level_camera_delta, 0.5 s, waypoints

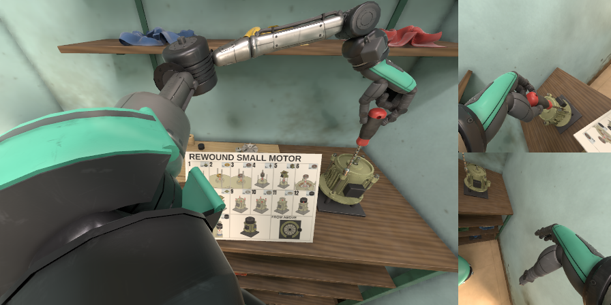R 420 104 -261, 0 100 0, 76 0 66, 96, tips 15 -12 123, 21 106 124, 4 106 125, -13 107 122, -28 104 102. L 354 193 361, 11 99 5, -93 9 35, 14, tips 15 -26 124, 16 -66 125, 7 -45 63, -10 -43 56, -22 -42 51. Base. Head 57 39. Camera 586, 0 63 77, 100 0 0

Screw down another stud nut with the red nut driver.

R501501500 L500500500484387489486t504463484i506537482m500500500r500500500l500500500 B500500500 E500500
